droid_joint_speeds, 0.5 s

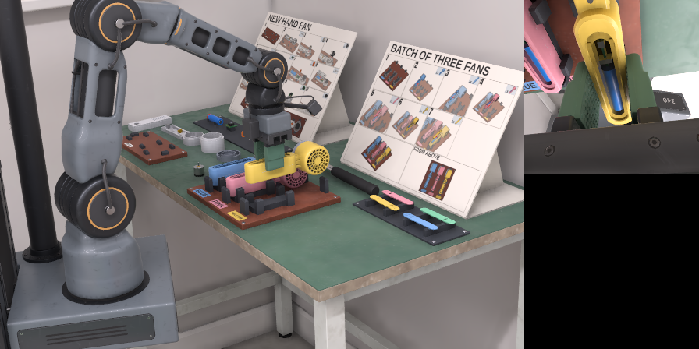R joints -25 5 116 0 59 4, 397 156 114, 1 0 -100, 37 -93 1, 26. Torso joints 366. Base. Camera 156 -1458 688, 13 93 -35, 99 -16 -6

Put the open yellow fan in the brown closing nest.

[-0.05, 0.04, 0.03, 0.00, -0.06, 0.05, 1.00, 0.000, 0.000, 0.000, 0.000]
